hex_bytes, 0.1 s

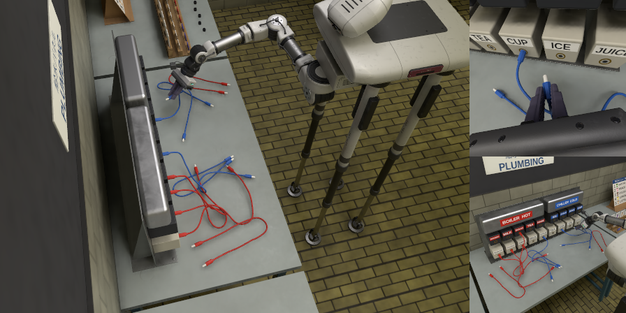R -238 1526 1394, -54 75 -39, -61 -3 79, 12. Base. Camera 1640, 2 82 57, 100 -3 0

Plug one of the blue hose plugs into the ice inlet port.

8008138237BB80985AFF6800800800
